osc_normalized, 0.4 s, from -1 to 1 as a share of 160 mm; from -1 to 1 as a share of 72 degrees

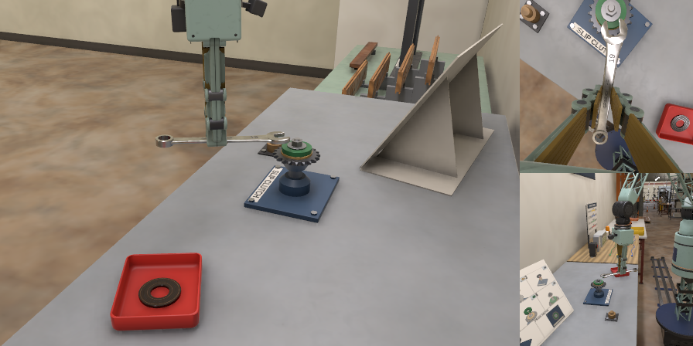R 550 577 144, 1 1 -100, 48 -88 0, 19. Camera 874 -125 457, -29 84 -46, 94 33 2

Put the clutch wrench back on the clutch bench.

[0.159, -0.152, 0.109, 0.002, -0.001, -0.055, 1.00]
